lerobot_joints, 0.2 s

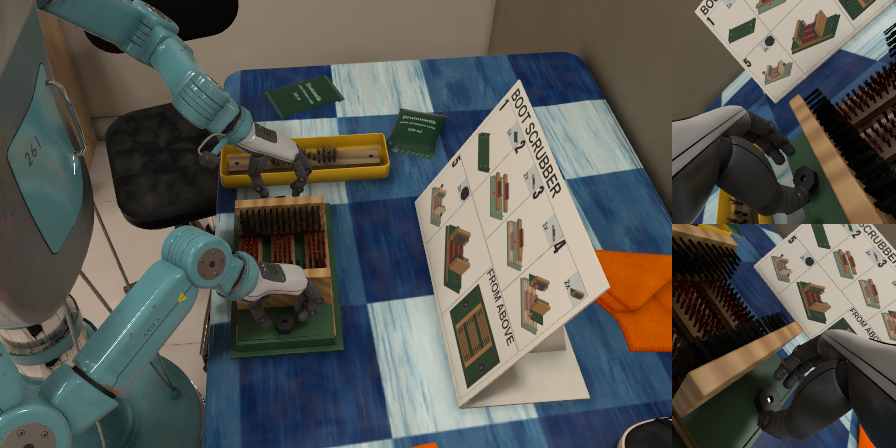R joints 21 29 -40 117 13 -76 32, 441 -131 816, 0 0 -100, 96 28 0, 38, tips 16 20 124, 23 74 126, 7 74 125. L joints 39 33 -63 118 9 -90 72, 440 129 830, 0 0 -100, -99 -11 0, 38, tips 15 -20 125, 24 -73 126, 6 -73 125. Torso joints 313. Base. Camera 488 -765 1677, 4 69 -73, 100 -7 -2
{"right_j1.pos": 21.2, "right_j2.pos": 28.6, "right_j3.pos": -39.6, "right_j4.pos": 117.1, "right_j5.pos": 13.1, "right_j6.pos": -75.5, "right_j7.pos": 32.0, "right_grip.pos": 40, "right_thumb_x.pos": 15.6, "right_thumb_y.pos": 20.1, "right_thumb_z.pos": 124.5, "right_index_x.pos": 23.5, "right_index_y.pos": 73.6, "right_index_z.pos": 125.6, "right_middle_x.pos": 6.6, "right_middle_y.pos": 73.6, "right_middle_z.pos": 125.1, "left_j1.pos": 39.1, "left_j2.pos": 33.3, "left_j3.pos": -63.1, "left_j4.pos": 118.5, "left_j5.pos": 8.7, "left_j6.pos": -89.5, "left_j7.pos": 71.7, "left_grip.pos": 39, "left_thumb_x.pos": 15.0, "left_thumb_y.pos": -20.5, "left_thumb_z.pos": 124.6, "left_index_x.pos": 24.2, "left_index_y.pos": -73.3, "left_index_z.pos": 125.7, "left_middle_x.pos": 6.5, "left_middle_y.pos": -73.4, "left_middle_z.pos": 125.3, "t1.pos": 313.0, "forward.pos": 0.0, "left.pos": 0.0, "turn_left.pos": 0.0}

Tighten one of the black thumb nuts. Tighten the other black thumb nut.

{"right_j1.pos": 20.3, "right_j2.pos": 29.1, "right_j3.pos": -40.1, "right_j4.pos": 114.6, "right_j5.pos": 13.7, "right_j6.pos": -71.4, "right_j7.pos": 30.3, "right_grip.pos": 40, "right_thumb_x.pos": 15.4, "right_thumb_y.pos": 20.1, "right_thumb_z.pos": 124.5, "right_index_x.pos": 23.2, "right_index_y.pos": 74.0, "right_index_z.pos": 124.9, "right_middle_x.pos": 6.6, "right_middle_y.pos": 73.8, "right_middle_z.pos": 125.3, "left_j1.pos": 39.2, "left_j2.pos": 33.3, "left_j3.pos": -63.1, "left_j4.pos": 118.5, "left_j5.pos": 8.7, "left_j6.pos": -89.6, "left_j7.pos": 71.7, "left_grip.pos": 39, "left_thumb_x.pos": 15.6, "left_thumb_y.pos": -20.7, "left_thumb_z.pos": 124.6, "left_index_x.pos": 24.2, "left_index_y.pos": -73.7, "left_index_z.pos": 125.7, "left_middle_x.pos": 6.0, "left_middle_y.pos": -73.8, "left_middle_z.pos": 125.5, "t1.pos": 313.0, "forward.pos": 0.0, "left.pos": 0.0, "turn_left.pos": 0.0}
